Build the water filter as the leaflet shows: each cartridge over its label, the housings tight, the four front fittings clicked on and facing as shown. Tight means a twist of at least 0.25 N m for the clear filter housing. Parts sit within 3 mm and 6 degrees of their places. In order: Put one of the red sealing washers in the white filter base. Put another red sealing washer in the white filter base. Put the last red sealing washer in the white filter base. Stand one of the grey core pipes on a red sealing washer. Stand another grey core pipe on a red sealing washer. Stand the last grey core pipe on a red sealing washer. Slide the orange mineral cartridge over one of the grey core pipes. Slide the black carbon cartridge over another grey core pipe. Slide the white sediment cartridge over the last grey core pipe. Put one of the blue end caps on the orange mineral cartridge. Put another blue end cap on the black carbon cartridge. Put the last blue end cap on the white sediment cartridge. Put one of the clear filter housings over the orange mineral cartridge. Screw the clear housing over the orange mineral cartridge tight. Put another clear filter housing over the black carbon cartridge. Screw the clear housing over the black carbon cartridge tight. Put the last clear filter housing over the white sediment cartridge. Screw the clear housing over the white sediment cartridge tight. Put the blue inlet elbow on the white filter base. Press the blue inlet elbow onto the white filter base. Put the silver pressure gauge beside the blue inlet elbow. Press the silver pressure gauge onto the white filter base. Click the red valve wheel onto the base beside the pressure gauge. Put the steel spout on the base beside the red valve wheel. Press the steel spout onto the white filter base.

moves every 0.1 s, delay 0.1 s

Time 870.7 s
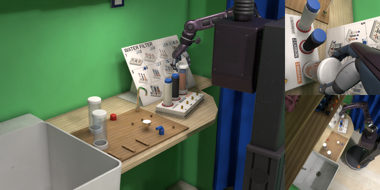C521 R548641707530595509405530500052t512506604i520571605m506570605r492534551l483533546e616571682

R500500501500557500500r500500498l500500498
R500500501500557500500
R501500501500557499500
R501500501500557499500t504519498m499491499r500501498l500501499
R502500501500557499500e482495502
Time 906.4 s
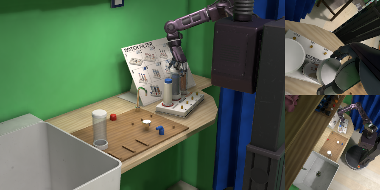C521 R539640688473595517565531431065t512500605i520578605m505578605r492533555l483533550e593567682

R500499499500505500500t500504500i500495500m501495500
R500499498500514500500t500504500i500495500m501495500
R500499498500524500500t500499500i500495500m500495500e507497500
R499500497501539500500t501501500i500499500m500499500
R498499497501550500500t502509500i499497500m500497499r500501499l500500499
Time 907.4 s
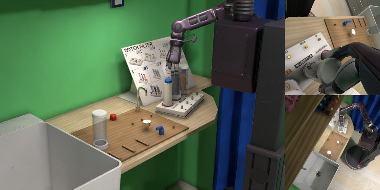C521 R539640689507595531458531415052t512506605i520571605m505571605r492533553l482533548e605569683

R498500500500558500500m500490498r500500498l501500498
R498500500500558500500e514502499
R498499501501558500500r500500498l500500498
R499499501501559500500
R499499501501558500500
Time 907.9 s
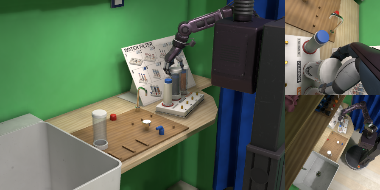C521 R539640689528595514407531479052t512506604i520571605m505571605r492533550l483533546e609569683

R500500501500559500500r499501498l500501498
R500500501500559499500
R501499502500559499500
R502499501500557499500
R502499500500550500500e484494500
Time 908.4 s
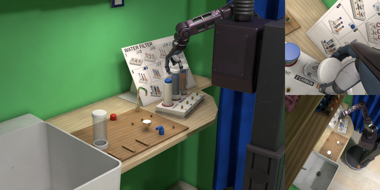C521 R539640689528595484432531567052t512506604i520571605m505571605r492534548l482534543e607568683

R501500500500541500500r500501499l500501499
R501499499500524499500
R500499499
R500499499499502500500
hold
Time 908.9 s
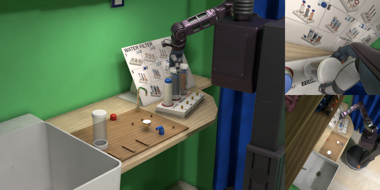C521 R539640689515595472479531593052t512506604i520571605m505571605r492535547l482535543e601567683

R500499499500500500500
hold
hold
Rt500510500i499495500m500495500r500501500
R500499499499499500500t500499500i500499500m500499500r500500499
R500499499499495500500t500498500i500502500m500502500r500499500
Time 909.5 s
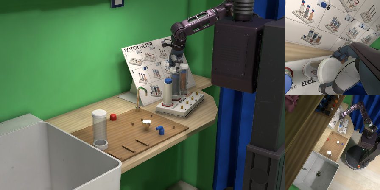C521 R539640689515595472479530593053t512506604i520571605m505571605r492535547l482535542e601567683

R499499498500489500500t500496500i500504500m500504500r500499500
R499499498500479500500t500494500i500507500m500508500r500500501l500500501
R499500497500468500500r500499505l500499502e510500500
R499500497500457500500t500498500m500504500l501498505
R499499496500448500500i500501500l500499503e516509500
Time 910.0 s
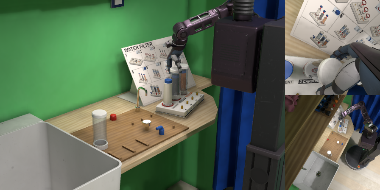C521 R539640689523595478449531580067t513499604i520579605m505579605r492534549l482534544e604567683

R499499496500444500500r500501504e516509499
R500500496501443500500l500499502e513505499
R500499497501443500500r500501503l501499503
R500499496500443500500r500500502
R501500496500443500500
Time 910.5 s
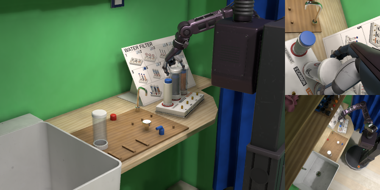C521 R539640688531595510405531496067t513500604i520579605m505579605r492534555l482533549e610570683

R502500497500442500500l500500501
R502500498501442500500
R502499498500442500500e490503501
R502499498500442500500
R502499498500443500500e482499501
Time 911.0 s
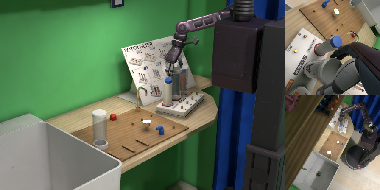C521 R539640688512595530443531424067t513500604i520579605m505579605r492534555l482533550e608573683

R502500499500442500500
R503500500501443500500e480496500
R503500500500443500500e479487498
R502499500500444500500e479482497
R501498500500451500500
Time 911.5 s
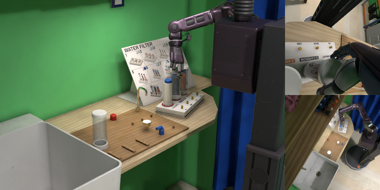C521 R539640689482595526532530410067t513500604i520579605m505579605r492534555l482533550e598571683

R501499500500460500500e486488497
R501500500500476500500
hold
hold
hold
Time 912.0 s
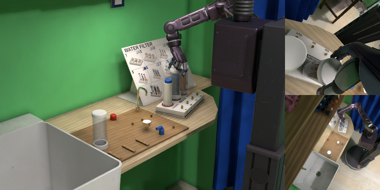C521 R539640689472595514569530435067t513500604i520579605m505579605r492534555l482533550e592566682

Rt500505500i500494500m500495500
R501500498501501500500
R501500498501503500500t500505500
R500500498500506500500t500505500i500495500m500495500
R500499498500514500500t500500501i500495500m500495500
R500499498500524501500t500499500i500495500m500495500
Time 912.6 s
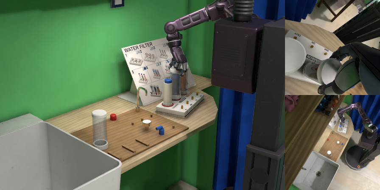C521 R539640689473595516565531431056t512504604i520572605m505573605r492534555l482533550e593566682

R499499497500539501500i499500500m500498500e511498501
R498500497500550501500t501509500i499498500m500498499
R497500497500557500500t502516500i499495500m500495499r500500497l500501498
R497500498500558500500t502521499i499491500m500492499l501500498e524511502
R497499499500558501500m500492499
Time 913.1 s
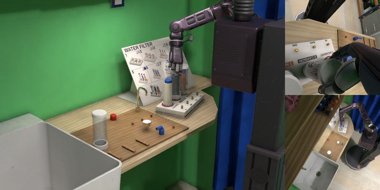C521 R539640688491595531500531405053t512505605i520571605m505571605r492534554l482533549e598566683

R497500499500559501500t501519498i499490499m500491498r500500498l501500498e523512501
R497500499500558501500t501518498m500490498r500500498
R497500500500559500500r500500498l500500498
R498500501500558500500r500500498l500500498
R499500501500558500500e510500499
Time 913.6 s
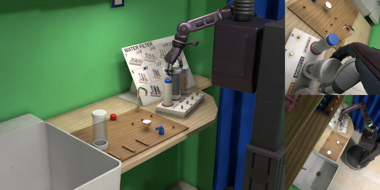C521 R539640688521595525420531449052t513506605i520570605m505571605r492534551l483533546e608569683

R499500501500558500500t500517498r500500498l500500498e506506500
R499500502500558500500
R500500502500560500500
R501500502500559500500r499501499l500501499
R501500502500559500500e489498501
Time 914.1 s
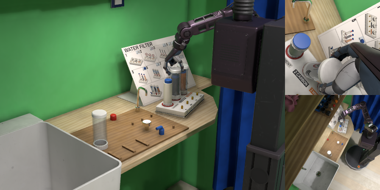C521 R539640689531595496413530539052t512507604i520571605m505571605r492534549l482533544e610570683

R502499502500558500500e485496501
R502499501500550500500e484493500
R502499500500541500500r500501499l500501500
R502499500500524500500
hold
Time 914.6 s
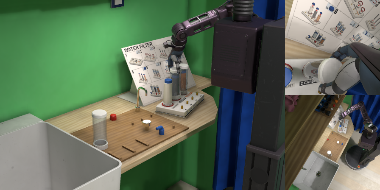C521 R539640689517595475471529591052t513507604i520570605m505571605r491535548l482534543e603569683

hold
hold
Rt500509500i500495500m500495500
R501499498500498500500t499500500i500500501m500499500
R501499498500494500500t500498500i500502500m500502500
R500499498499489500500t500496500i499504500m500504500
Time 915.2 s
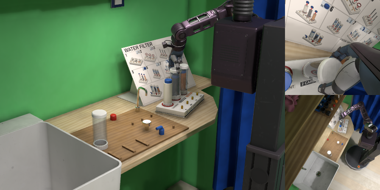C521 R539640689517595475472529591055t513505604i521572606m506572605r491536547l482535543e603569683

R499500498499479500500t499493500i499508500m500507500r500500501l500500501
R499500497500469500500i499507500r500499504l500499503e510500500
R499500497500457500500t500497500i500504500r500499503l500499502
R499499496500449499500t500501500r500499505l501498504
R499499496500445499500i500499500r500499504l500500503e512502499
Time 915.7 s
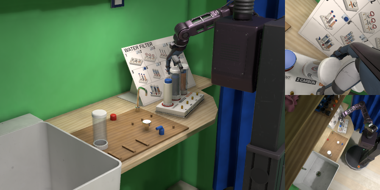C521 R539641689527595485433530568068t513498604i520579606m506578605r491535551l482534545e606569683

R499499496500444500500r500499504e509501499
R500499497500444500500r500500502l500500501e507500499
R501499497500444500500r500500501l500500501
R501500497500444500500r500500501
R501500497500444500500
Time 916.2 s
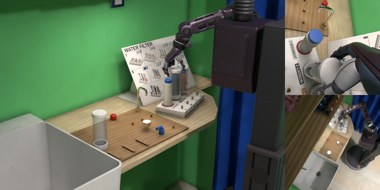C521 R539640688529595514406531484066t513500604i520579606m506579605r492534555l482533549e610569683

R502499497501444500500l501500501
R502499497501444500500e490503501
R502500498501444500500
R502500498501444500500l500499501
R503500499500444499500
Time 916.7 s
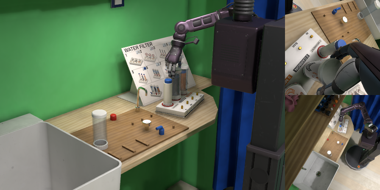C521 R539640688504595532459531414066t513500604i520579606m506579605r492534556l482533550e606572683

R503499499500444499500e480496500
R502499500500444500500e478488499
R501499500501445500500e478485498
R501499501501451500500e482485497
R501499501501460500500
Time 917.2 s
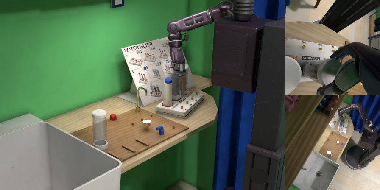C521 R539640688477595523546531417066t513500604i520579606m506579605r492534556l482533550e597570683

R501499500500477500500
hold
hold
R500500499501500500500
hold
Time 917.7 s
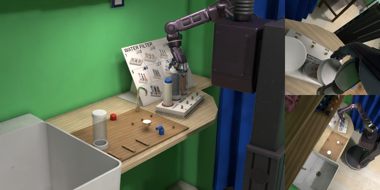C521 R539640689471595515567531433066t513500604i520579606m506579605r492534556l482533550e593567683

hold
R500499498500501500500t500506500i500496500m500495500
hold
R500499499500503500500i500496500m500495500
R501499499500505500500t500499500i500496500m500495500
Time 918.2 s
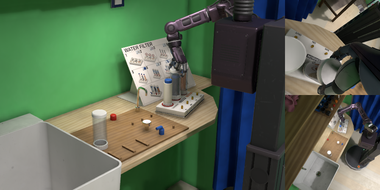C521 R539640689472595516567532432058t513504604i520575606m506574605r492534556l482533550e593567683

R501500498500514500500t500499500i500496500m500495500
R500500497500524500500i500496500m500495500e506497500
R498499497500539500500i500496500m499500500
R497499497500550500500i500496500m500501500
R497499498500556500500t501505501i500499500m500498500
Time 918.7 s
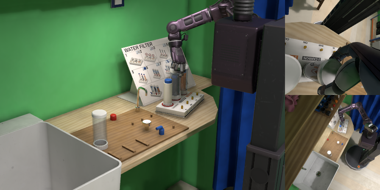C521 R539640688481595526534531411056t512502604i520571606m505571605r492534556l482533550e595567683

R497500498500557500500t501512500i499496500m500494499r500500498l500501498
R497499499501558500500t501519499i499493499m500490498l501500498e521508501
R497500499501558500500t501518499i499490499m499489498r500500497
R497500500500558501500t500518498i499489499m499488498l501500498
R497499500500558501500r500500498
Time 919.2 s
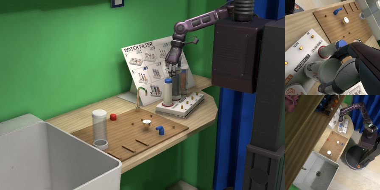C521 R539641688511594531445532423052t513506605i520570605m505571605r492533553l482533548e605569683

R498499501500559500500m500489498r500500498l501500498e514501499
R498500502500559500500r500500498l500500498
R499500502500559500500
R499499502500559499500r500500498l500500498
R500500502500559499500
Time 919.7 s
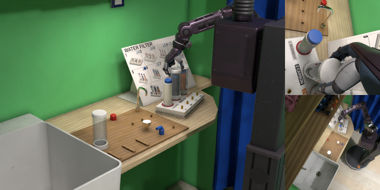C521 R539641688531595507405531504052t513507604i520570605m505571605r492533551l482533546e610569683

R501500502500559499500m500488498r500500498l500501498
R502499502500558500500
R502500502500557499500
R503500501500550499500t499517499r500501499l500501499e484494500
R503499500500540499500
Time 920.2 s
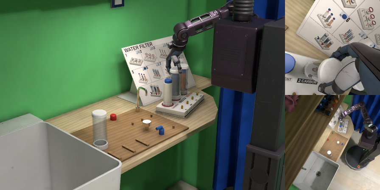C521 R538641689523595478451531581052t513506604i521570605m506571605r492533549l482534544e605569683

R502499499500524500500
hold
Rm499489498r500501499
hold
R501499498499500499500
hold
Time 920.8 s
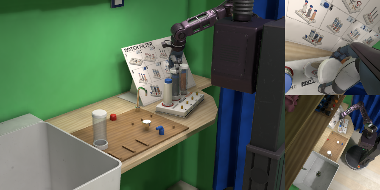C521 R538641689516595473476531592052t513506605i521570605m505571605r492535547l482535543e601568683

Rt498517498m500489498r499501500
Rt499509500i499495500m500495500r500501500
R502499498500499500500t501500500i501500500m500499500r500499500
R501499498500496500500t500498500i500502500m500502500r500499500
R501500498499492500500t500496500i500504500m500504500
R500500498499484500500t499494500i499508500m500507500r500500502l500500501
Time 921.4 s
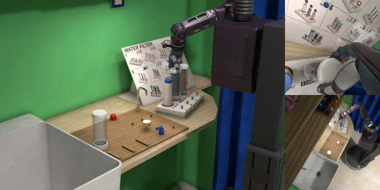C521 R539641689517595473474530592056t514504605i521572605m506572605r492535547l482535543e602568683

R499499497499474500500t499494500i499508500r500501504l501498502
R498499497500462500500t499498500i499504500r500500504l500498504
R499499496500452500500l500499503
R499500496500446500500r500500502l500500502
R500499496500443501500r500500502l500500501
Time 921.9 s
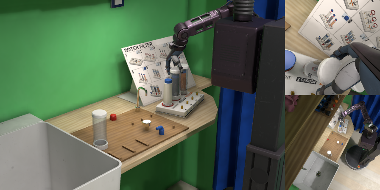C521 R539641689528595484434531568068t513499605i520579605m506579606r492535551l482533546e606569683

R500499497500442501500l500500501
R500499497500442500500r500500502l500500501
R501500496500442500500l500500501
R501500496500443500500r500500502l501500501
R502500497500443500500l501500501e493504501
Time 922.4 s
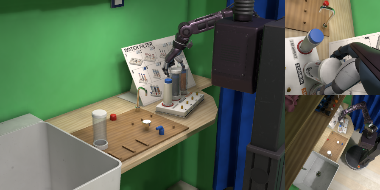C521 R539641688529595514407531482067t513499605i520579605m506579605r492535554l482533548e610571683

R502499498501441500500r500499501l500500501
R502499498501442500500l500500502
R503500498500442500500e483501501
R503500499500442500500
R502499499500442500500e479495500
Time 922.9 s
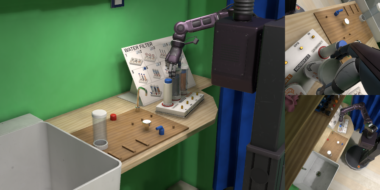C521 R539641688504595532463531412067t513499605i520579605m506579605r492534555l482533550e605573683

R502499499500443500500e478490499
R502499500500442500500e476485498
R502499501501447500500e481489498
R502499501501454500500e485491498
R501500501500468500500
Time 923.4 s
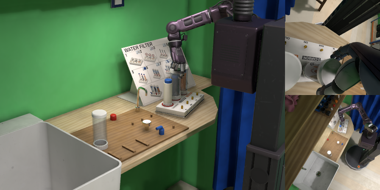C521 R539641688476595521552531420067t513499605i520579605m506579605r492534555l482533550e595569683

R500499500500484500500
R500500499
hold
hold
Rt500504500i500496500m500495500
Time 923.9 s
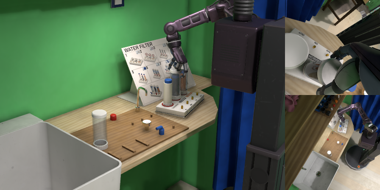C521 R539641689471595513572531438067t513499605i520579605m506579605r492534555l482533550e593568682

R500500497500501500500
R500500497500503500500t500504500i500496500
R500499498500506500500t500504500i500496500m500495500
R500499498500514500500t500499500i500496500m500495500e502497500
R500499498500524500500t500499500i500496500m500495500
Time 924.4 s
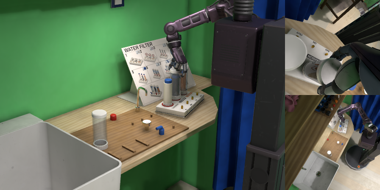C521 R539641688472595515569531434057t513503605i520573605m506572606r492534555l482533550e593568682

R500500497500538500500i500496500m500495500
R499500497500550500500i500495500m499500500e514500501
R497500498500557500500t500503500i500499500m500499499
R497499498500559500500t501511500i500498500m500496499r500500499l500500499
R496499498500559500500t501518499i499494499m500491498r500500497l500500498e524508501
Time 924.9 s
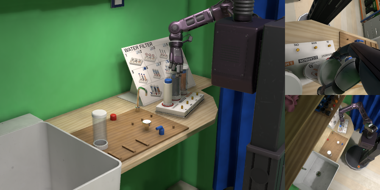C521 R539641688490595530505531405056t512502604i520570605m505571605r492534555l482533550e597567683

R497499499500558500500t501518499i499491499m499490498l501500498e523509501
R497500500500558500500t501519499i499489499m499488498l501500498
R497499500501559500500m500487498r500500498l501500498e518501499
R498499500501559500500t500518499m500487498r500500498
R498499501500559500500r500500498l500500498e513502499
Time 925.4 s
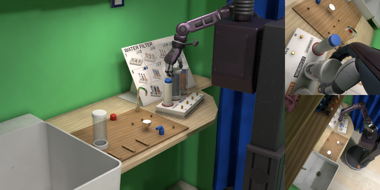C521 R539641688522595523418531452052t513505605i520569605m505570605r492534552l483533547e608569683

R499500502500558500500
R500500502500558500500r500500498l500500498
R501500502500559499500
R501500502500559499500
R502500501500558499500r500501498l500501498
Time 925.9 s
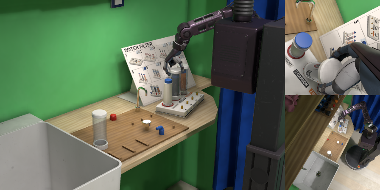C521 R538641689531595497411530534052t513506605i521570605m505570605r492533549l482533545e609569683

R503500501500557499500e487498501
R503500500500550499500
R503500500500541499500e486494500
R502499499500524499500r499501499l500501500
R502499498
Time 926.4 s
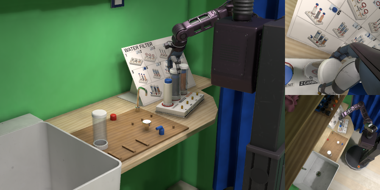C521 R538641689518595475466530589052t513506605i521570605m505570605r492534548l482534543e603568683

hold
hold
Rt500509500i499494500m500493499
R501499498499498500500t499500500i500499500m500499500
R501499497499495500500t500498500i500502500m500502500
R501500497499489499500t500496500i500504500m500504500
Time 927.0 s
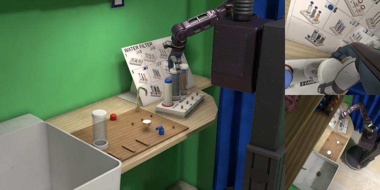C521 R538641689518595475468530590054t513505605i521571605m506571606r491535547l482535543e602568683

R500500497500479499500t499494500i500508500m500508500r500500501l500500501
R499500497500469500500i499508500m500508500r500499505
R499499497500457500500t500498500i499505500m500504500r500499504l500498504
R499499496500448500500i499501500l500499503
R499499496500443500500t500501500r500500502l501498503
